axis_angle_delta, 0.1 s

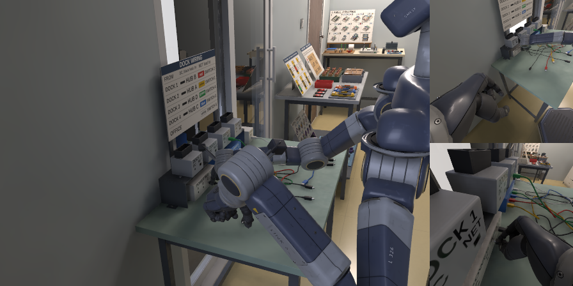R 695 -215 34, 54 -2 -84, -3 -100 0, 0, tips 9 45 121, 15 63 128, 6 45 62, -10 43 56, -22 42 50. L 362 301 274, -15 -34 -93, -91 42 0, 14, tips 15 -26 124, 16 -68 126, 6 -43 74, -10 -41 66, -21 -39 59. Base. Camera 119 891 714, 41 -83 -38, -90 -42 -6

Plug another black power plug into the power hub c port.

right position: 0.8 0.4 0.0; rotation: 0.11 -0.55 0.83 1.3; thumb: 1.2 3.1 -1.9; index: 1.1 -5.3 -3.0; middle: 0.0 0.0 0.1; ring: 0.0 0.0 0.0; little: 0.0 0.0 0.0
left position: 0.1 0.0 -0.1; rotation: 0.53 0.85 0.01 0.1; thumb: 0.0 0.0 0.0; index: 0.0 0.0 0.0; middle: 0.0 0.0 0.0; ring: 0.0 0.0 0.0; little: 0.0 0.0 0.0
base: 0.0 0.0 0.0
